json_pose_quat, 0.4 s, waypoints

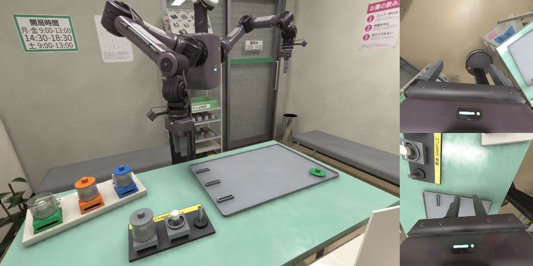R 161 -525 162, 0 0 -100, -85 52 0, 32. L 483 285 376, 0 0 -100, 0 -100 0, 110. Base. Camera 465 -1060 452, -37 86 -35, 93 38 -5
{"right": {"position": [0.161, -0.525, 0.162], "rotation": [0.000, -0.489, 0.873, -0.001], "gripper": 0.032}, "left": {"position": [0.483, 0.285, 0.376], "rotation": [0.001, -1.000, 0.000, 0.001], "gripper": 0.110}, "base": [0.000, 0.000, 0.000]}

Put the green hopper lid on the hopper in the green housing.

{"right": {"position": [0.290, -0.457, 0.136], "rotation": [0.001, -0.489, 0.872, -0.001]}, "left": {"position": [0.483, 0.284, 0.376]}}
